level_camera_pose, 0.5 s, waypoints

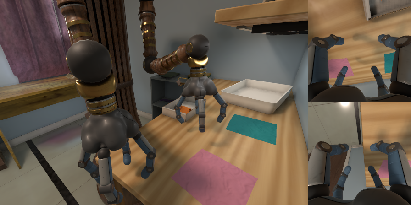R -93 311 261, 12 99 -10, 99 -12 2, 92, tips 0 -56 179, 56 0 179, 0 56 179, -56 0 179. L 179 303 514, 9 99 -10, 20 8 98, 139, tips 0 83 179, 73 0 179, 0 -75 179, -75 0 179. Base. Camera 1178, -1 40 92, 100 4 0
R477578315512599490599488502092t500500500i500500500m500500500r500500500 L545576379509599490520508598139t500500500i500500500m500500500r500500500 B500500500

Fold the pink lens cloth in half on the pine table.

R485579313511599491599489500092 L548577372509599491515507599102t500480500i485500500m500518500r515500500
